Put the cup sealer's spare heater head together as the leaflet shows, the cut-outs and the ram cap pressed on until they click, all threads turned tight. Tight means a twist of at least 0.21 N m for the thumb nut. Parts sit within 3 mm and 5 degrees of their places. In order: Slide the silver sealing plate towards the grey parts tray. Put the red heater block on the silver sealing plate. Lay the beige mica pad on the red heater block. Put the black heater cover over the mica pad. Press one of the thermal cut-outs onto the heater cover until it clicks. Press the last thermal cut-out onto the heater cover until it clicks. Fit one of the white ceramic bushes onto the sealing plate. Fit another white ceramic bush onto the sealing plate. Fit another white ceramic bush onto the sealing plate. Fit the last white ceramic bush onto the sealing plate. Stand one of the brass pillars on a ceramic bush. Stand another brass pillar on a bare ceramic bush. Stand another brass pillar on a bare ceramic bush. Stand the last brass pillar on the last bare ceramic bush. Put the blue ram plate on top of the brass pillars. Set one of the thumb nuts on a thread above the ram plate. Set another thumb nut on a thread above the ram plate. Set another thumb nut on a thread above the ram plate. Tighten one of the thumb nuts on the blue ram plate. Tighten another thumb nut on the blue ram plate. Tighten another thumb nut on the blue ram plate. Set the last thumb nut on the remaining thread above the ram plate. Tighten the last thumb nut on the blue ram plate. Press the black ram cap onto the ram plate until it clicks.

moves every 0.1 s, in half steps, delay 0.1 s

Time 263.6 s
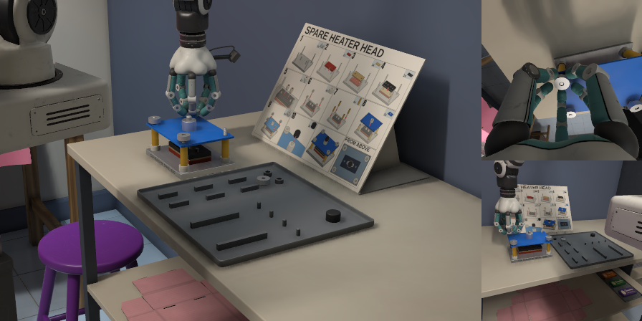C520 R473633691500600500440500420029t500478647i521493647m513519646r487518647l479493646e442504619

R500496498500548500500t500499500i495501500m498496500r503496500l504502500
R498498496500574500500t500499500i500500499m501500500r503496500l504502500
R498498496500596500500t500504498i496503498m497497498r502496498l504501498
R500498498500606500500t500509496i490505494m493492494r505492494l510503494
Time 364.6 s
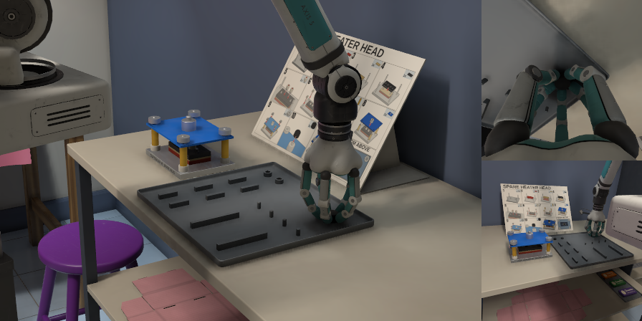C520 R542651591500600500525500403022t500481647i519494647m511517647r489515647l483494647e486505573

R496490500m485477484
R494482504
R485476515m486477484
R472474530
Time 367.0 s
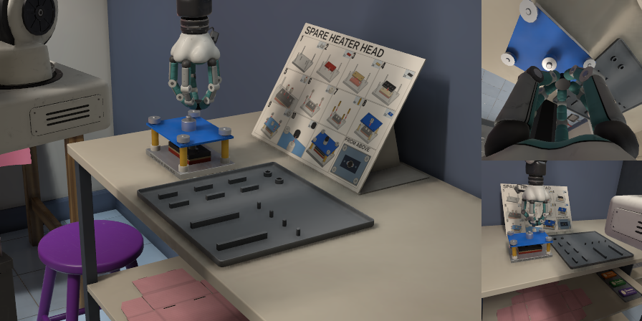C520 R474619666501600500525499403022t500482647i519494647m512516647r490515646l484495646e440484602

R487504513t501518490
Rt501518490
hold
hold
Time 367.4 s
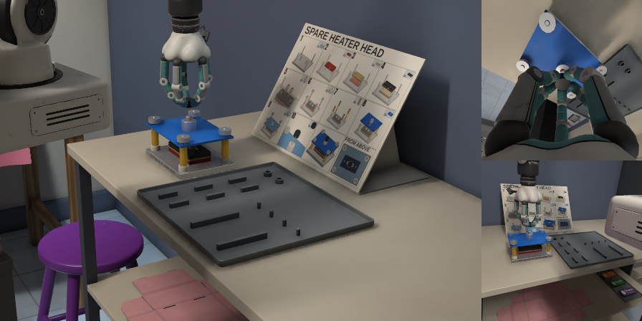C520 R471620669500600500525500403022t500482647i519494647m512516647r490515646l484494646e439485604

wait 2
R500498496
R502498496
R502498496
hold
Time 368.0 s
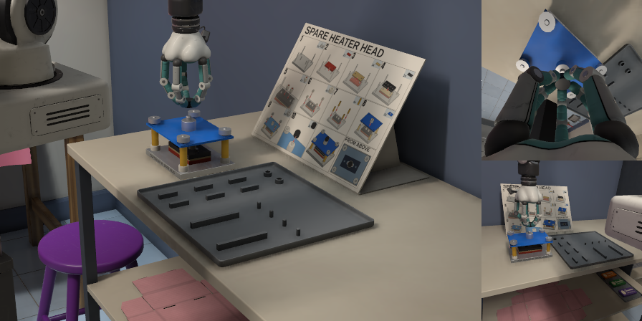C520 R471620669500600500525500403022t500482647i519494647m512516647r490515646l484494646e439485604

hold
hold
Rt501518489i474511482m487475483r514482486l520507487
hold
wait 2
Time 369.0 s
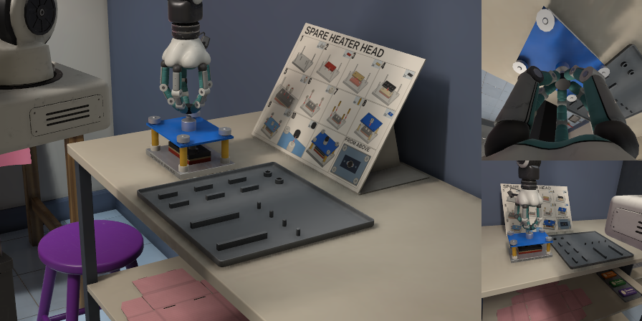C520 R471624669500600500525500403022t500482646i519494647m512516647r490515646l484495646e440487606

R500516496
R500514496t501518490
R500518494t501520488i470512479m485472480r516479483l523507485
R500518494t501522486i468513476m483470477r517477481l525508483
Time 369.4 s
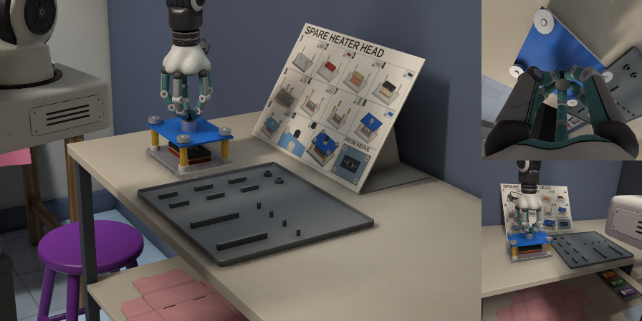C520 R471628669501600500525500403022t500482646i519494647m512516647r490515646l484495646e441489607

R498518494t501524484i465513473m481468474r519474478l528509480
R498522494t501524484r519475478
Ri467511475m479471475r519473476l530510476
Rl530510477
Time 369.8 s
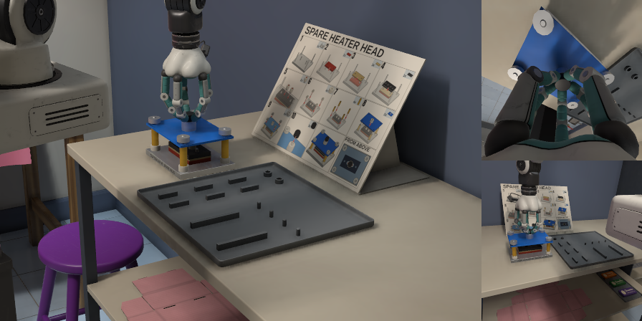C520 R471628669501600501526500403021t500483646i519494647m511517647r490515646l484495645e441490608

R500520492
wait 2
R500512492
R498504492
R498498492
R498492492
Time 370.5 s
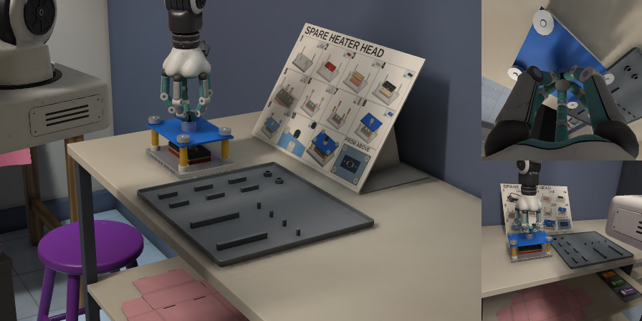C520 R471628669501600500526500403021t500482646i519494647m511517647r490515646l484495646e441489607

R500490492
hold
hold
Rt500513493i482506490m489484490r511486490l517505490
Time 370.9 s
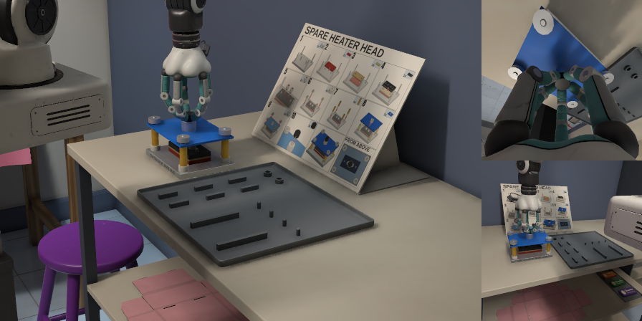C520 R471628669501600500526500403021t500482646i519493647m511516647r490514646l484494646e441489607

Rt500501500i499500500m499500500r501500500l501500500
Rt500499500i500500499m500501500r500501500l499500500
Ri500500499
Rt500501499i499501499m500501499r500501499l500501499
Rt500501498i499501499r499501499l499500499
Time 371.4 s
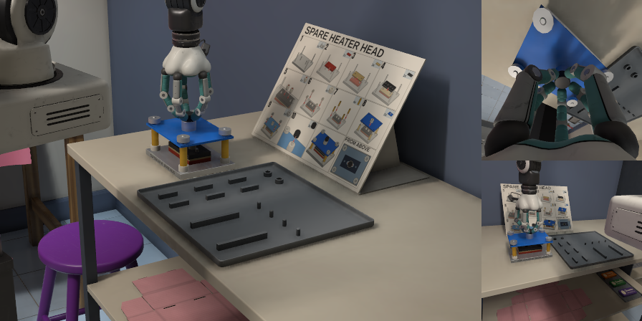C520 R471627669500600500525500403026t500478647i522492648m512518647r489516646l482494647e441489607

Rt500497498i503500499m503504500r497504500l495499499
Rt500493499i507499499m505506500r494507501l491497500
Rt500490500i508499499m505506500r494507501l491497501
Rt500494501i505499500
Rt500498500i502500500r498503500
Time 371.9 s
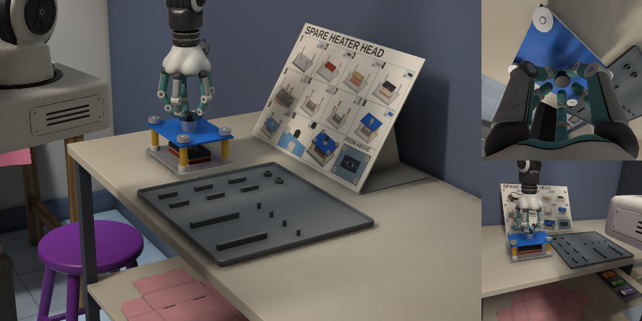C520 R471627668500600500525500403041t500470646i528491647m516523647r484522647l474491646e441489607

Rt500501500
R498488498i499500500m501500500l499500500
R498470496
R498448492
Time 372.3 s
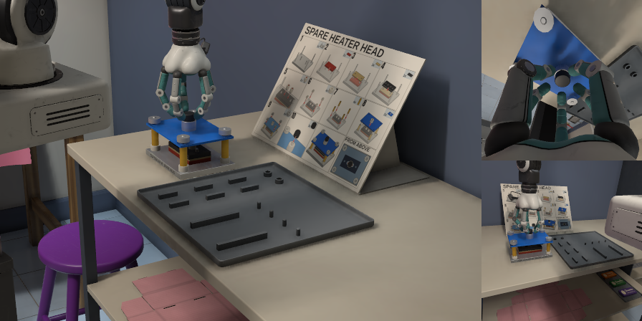C520 R471624669500600500525500403044t500470646i529491647m517524647r482524647l472491647e440487605

R495428486
R489418477
R482418461
R475432451
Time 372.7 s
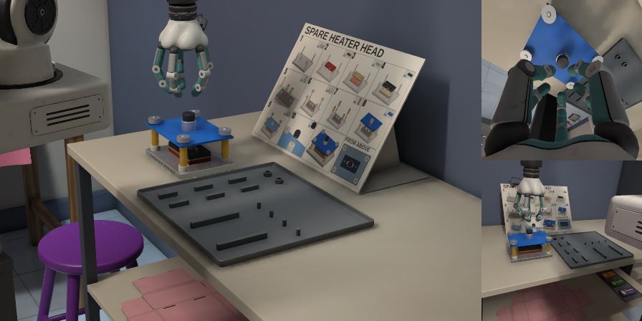C520 R469608664501600500525500403044t500470646i528491647m518524647r482524647l472491647e435477595

R473450446
R475470451
R482484461
R488492475
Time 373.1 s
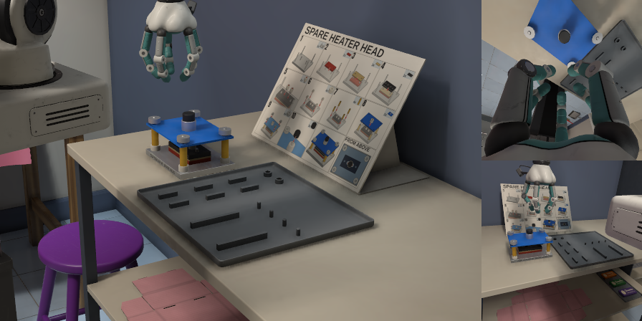C520 R464601654501600500525500403044t500470646i528491647m518524647r482524647l472491647e430471585

hold
hold
hold
hold
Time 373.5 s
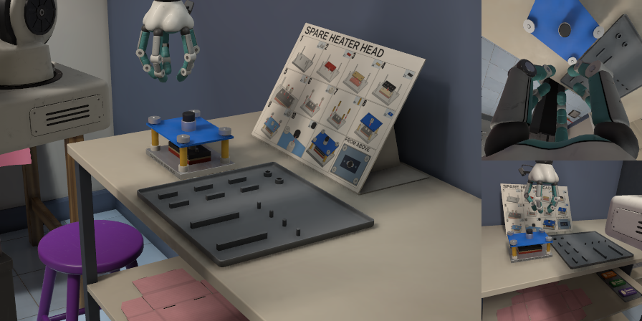C520 R463601653500600500525500403044t500470646i528491647m518524647r482524647l472491647e430470584

hold
hold
hold
hold
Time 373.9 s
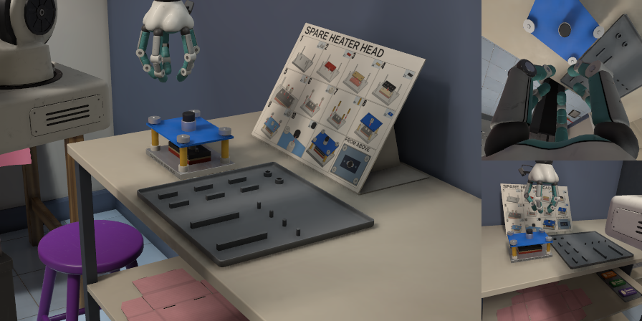C520 R463601653500600500525500403044t500470646i528491647m518524647r482524647l472491647e430470584

hold
hold
hold
hold
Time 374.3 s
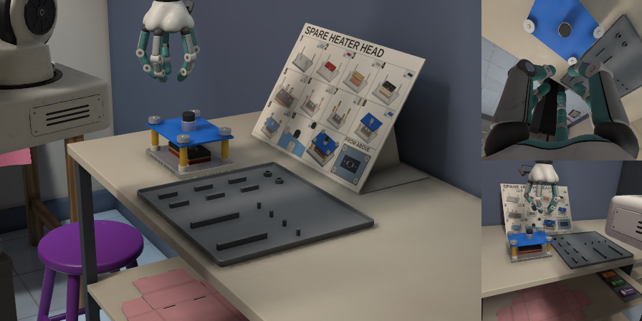C520 R463601653500600500525500403044t500470646i528491647m518524647r482524647l472491647e430470584

done
